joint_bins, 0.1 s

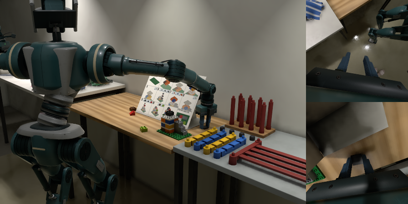R joints 48 85 -75 65 -76 63 107, 342 -646 14, 6 6 -100, 74 -67 0, 31. L joints 98 102 -70 99 114 -112 -70, 285 501 322, 9 -33 -94, -97 -24 -1, 40. Torso joints 339. Base. Camera -1185 -809 584, 92 27 -28, 28 -96 -1

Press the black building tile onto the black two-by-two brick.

128 129 128 129 128 128 128 0 128 128 128 128 128 128 128 94 128 128 128 128
